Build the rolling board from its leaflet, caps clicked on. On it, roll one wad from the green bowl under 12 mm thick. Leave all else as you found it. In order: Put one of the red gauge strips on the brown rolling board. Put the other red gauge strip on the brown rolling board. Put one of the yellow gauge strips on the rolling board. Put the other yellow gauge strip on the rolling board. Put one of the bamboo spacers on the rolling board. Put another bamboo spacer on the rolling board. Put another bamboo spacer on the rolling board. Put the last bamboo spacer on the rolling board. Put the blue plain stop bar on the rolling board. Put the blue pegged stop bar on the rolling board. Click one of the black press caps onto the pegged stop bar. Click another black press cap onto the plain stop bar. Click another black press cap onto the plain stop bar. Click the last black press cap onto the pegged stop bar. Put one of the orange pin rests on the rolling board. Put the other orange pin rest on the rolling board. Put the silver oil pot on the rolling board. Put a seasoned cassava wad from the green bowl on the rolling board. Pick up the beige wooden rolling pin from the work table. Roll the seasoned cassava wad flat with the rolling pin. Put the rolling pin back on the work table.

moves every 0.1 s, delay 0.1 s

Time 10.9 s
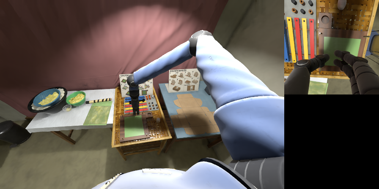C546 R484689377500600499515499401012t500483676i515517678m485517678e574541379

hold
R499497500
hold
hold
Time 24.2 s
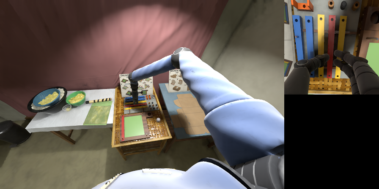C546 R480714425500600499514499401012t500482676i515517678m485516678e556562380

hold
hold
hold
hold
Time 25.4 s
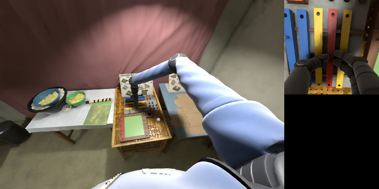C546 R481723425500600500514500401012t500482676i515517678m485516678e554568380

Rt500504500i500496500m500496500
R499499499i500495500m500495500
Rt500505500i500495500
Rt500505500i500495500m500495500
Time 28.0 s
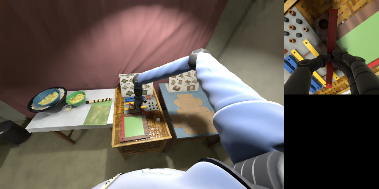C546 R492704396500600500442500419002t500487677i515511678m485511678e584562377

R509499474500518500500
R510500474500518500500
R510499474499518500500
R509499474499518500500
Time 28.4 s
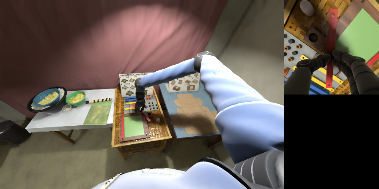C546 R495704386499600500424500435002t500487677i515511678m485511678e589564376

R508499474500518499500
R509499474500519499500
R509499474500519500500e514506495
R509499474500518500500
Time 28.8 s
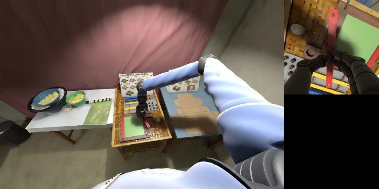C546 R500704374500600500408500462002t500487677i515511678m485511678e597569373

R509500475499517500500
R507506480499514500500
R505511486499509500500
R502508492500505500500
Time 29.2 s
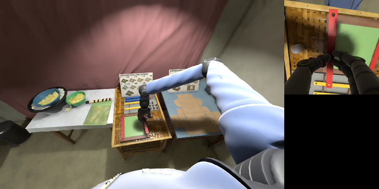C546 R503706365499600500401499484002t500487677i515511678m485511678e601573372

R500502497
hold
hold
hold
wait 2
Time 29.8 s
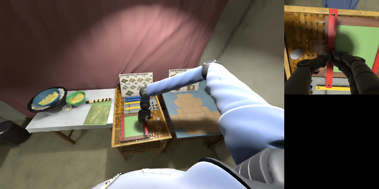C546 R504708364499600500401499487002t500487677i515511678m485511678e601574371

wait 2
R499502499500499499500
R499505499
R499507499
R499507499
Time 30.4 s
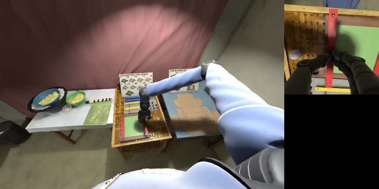C546 R504710364500600499401500486002t500487677i515511678m485511678e600575371

R499507498
R499506499
R499503499
hold
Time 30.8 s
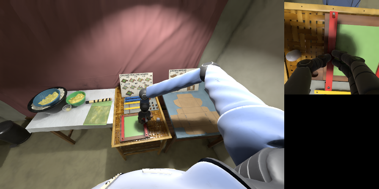C546 R504713364500600499401500486000t500487677i515509677m485512678e599577371

hold
hold
R499495499
R499492499
R499491499e500493501
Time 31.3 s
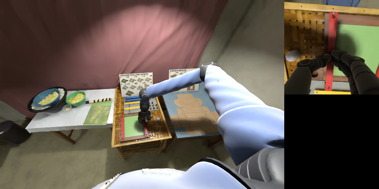C546 R504712364500600500401500486000t500487677i515508677m485512678e600576371

R499490499
R499490499
R500491499
hold
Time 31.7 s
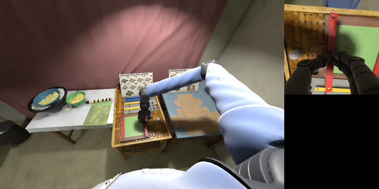C546 R504708364500600500401500486000t500487677i515508677m485512678e600574372

R499497499
R499499499500500499500
hold
hold
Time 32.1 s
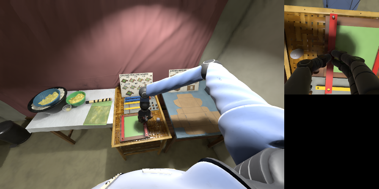C546 R504708364501600500401500486000t500487677i515508677m485512678e599573372

R499500501494500499500
R499501504488500499500
R498503504488500499500
R499504502492500499500
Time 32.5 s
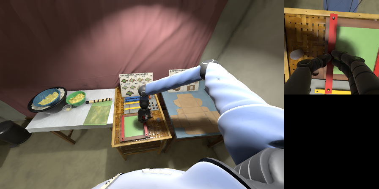C546 R504708365501599489401500486000t500487677i515508677m485512678e598574372

R499505500496500500500
R499505499
R500505499500500500500
R500505500
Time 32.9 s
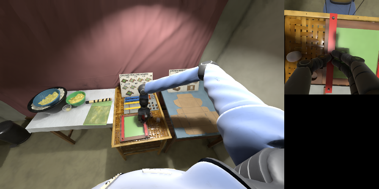C546 R504711365502599483401499485000t500487677i515508677m485512678e597576372

hold
R499500499
hold
hold
R499507499
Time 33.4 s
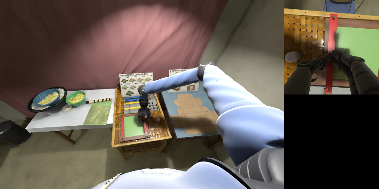C546 R504713365502599483401499485000t500488677i515508677m485512678e597577372

R499515499e495508500
R499518499
R500515499
R500509498t500501499i500502500m500498499
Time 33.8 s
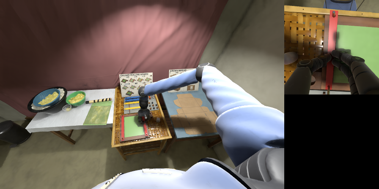C546 R504719365502599483401499485000t500488677i515508677m485512678e595581372

R499502499t500497500i500505501m500502500
Rt500495500i500508501m500505500
hold
Rm500506500
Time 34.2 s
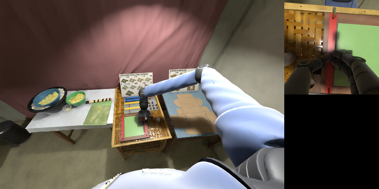C546 R504720365502599483401499485007t500484677i515514678m485513677e595581372

Rm500505501
Rm500505501
hold
Rm500504502
hold
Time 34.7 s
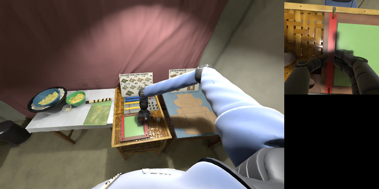C546 R504720365502599483401499485012t500482677i515516678m485517678e595581372

R499497499
R499488499
R499477499m500500501
R498466501500498500500m500498499
R497462504500495500500m500497499e502475504
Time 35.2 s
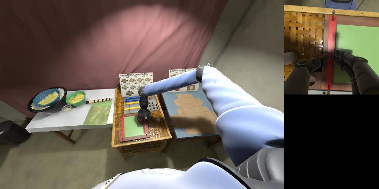C546 R503714365502599483401499485013t500482677i515516678m485519679e597576372

R494472510501490500500e493477506
R492487516501485501500
R490497519501482501500
R490499520501482501500
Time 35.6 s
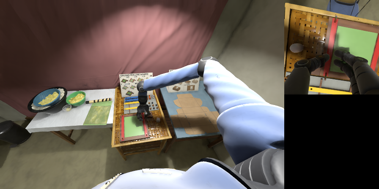C546 R501705371503599485405498468012t500482677i515516678m485517678e593569375

R490498519501482501500
R490498519502481502500
R490498519502482502500
R490498518502482501500e485493504
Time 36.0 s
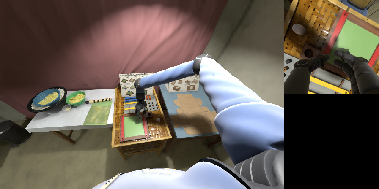C546 R497705380504599488418496443012t500482677i515516678m485517678e587566376

R490499519502482501500e484492504
R490499519502482502500e485492504
R490498519502482502500
R490498519502482502500
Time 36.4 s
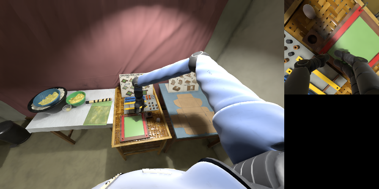C546 R493705389505599491436496423012t500482677i515516678m485517678e580562378

R490498519502482502500
R490498519502482502500
R490498519502482502500
R491499519502482501500
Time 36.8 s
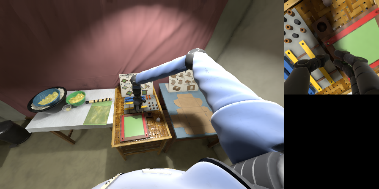C546 R489704398504600494460496409012t500482677i515516678m485517678e574560379

R491499518502482501500
R490498519502482502500e486493502
R490499519502482502500
R490500519502482502500
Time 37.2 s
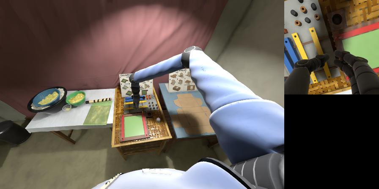C546 R486705406503600497486497401012t500482677i515516678m485517678e568557380

R491506519502482502500
R492513518502484502500
R493519511502489501500
R497520505501495501500
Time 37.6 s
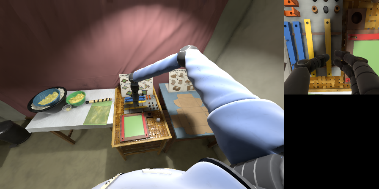C546 R482709415500600499511499401012t500482677i515516678m485517678e562559381

R499512501501498501500
hold
R499498498501500500500
hold
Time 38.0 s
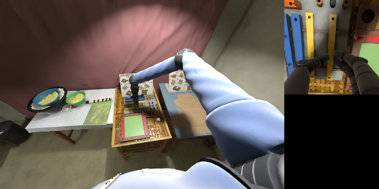C546 R482714415500600500514500401012t500482677i515516678m485517678e562561380

hold
hold
R499504500
R499510500
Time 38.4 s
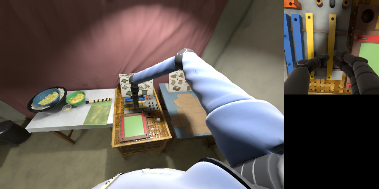C546 R482714415500600500514500401012t500482677i515516678m485517678e562562380

R499515499
R499515500
R499512499
R500507499e493506500
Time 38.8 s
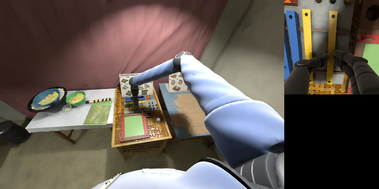C546 R482721416500600500514500401012t500482677i515516678m485517678e560567380

R500503499
hold
hold
Rt500504500i500496500m500495500
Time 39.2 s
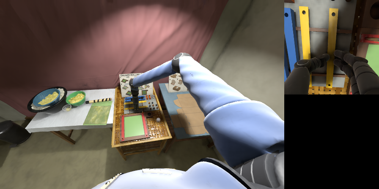C546 R482723416500600500514500401012t500482677i515516678m485517678e559567380

Rt500505500i500495500
Rt500505500i500495500m500495500
Rt500505500i500495500m500494500
Rt500505500i500495500m500494500
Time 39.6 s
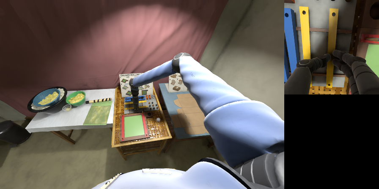C546 R482722416500600500514500401002t500487677i515512678m485512679e559567380

Rt500501499i500499499m500498499
Rt500504498i500497498m500497498
Rt500505497
R499498499
R499493499
R499485499
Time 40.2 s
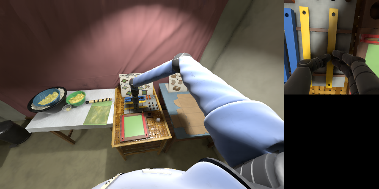C546 R482722416500600500514500401002t500487677i515512678m485512678e560566380

R500472499
R499462497500502499500
R495463489500507499500
R489471481499512500500
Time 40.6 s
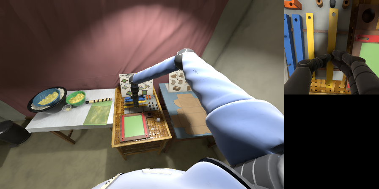C546 R481710415500600501511501401002t500487677i515512678m485512678e563558380

R488483477499516500500
R487493476499518500500e498506500
R486499475500519500500e495509500
R486499474500518500500
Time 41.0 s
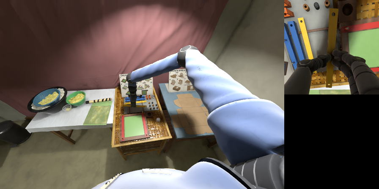C546 R477704407500600500491500400002t500487677i515512678m485512678e564558381

R486499474499518500500
R486499474499518500500
R487499474500518499500
R486499474500519500500
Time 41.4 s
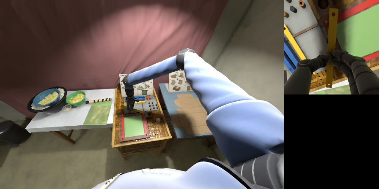C546 R471704395500600500461500408002t500487677i515512678m485512678e563563380

R487500474500519500500
R487499475500518500500
R486499475500518500500e492511499
R485499474499518500500e490510499
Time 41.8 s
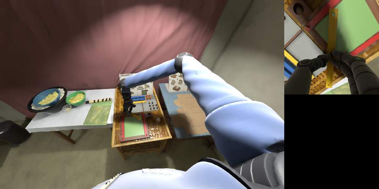C546 R465704385500600500437500423002t500487677i515512678m485512678e560568380

R486499475499518500500
R487499475500518500500
R487499474500518500500
R487499474500518499500
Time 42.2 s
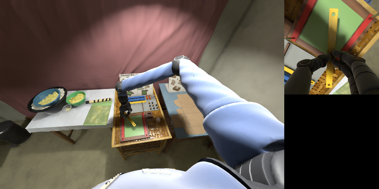C546 R459704374500600500418500443002t500487677i515512678m485512678e557573379

R486499474500518499500
R486499475500518500500
R487500475500519500500e489511498
R487500475500518500500
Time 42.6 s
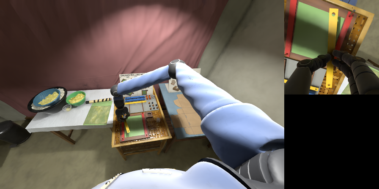C546 R454704364500600500405500468002t500487677i515512678m485512678e552578379

R489506480500514500500
R493511487500509500500
R496509493500504500500
R498502497500501500500
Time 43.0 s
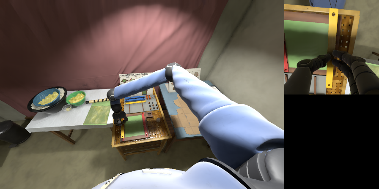C546 R450707357500600500401500486002t500487677i515512678m485512678e548583378

hold
hold
R499502500
R499506500
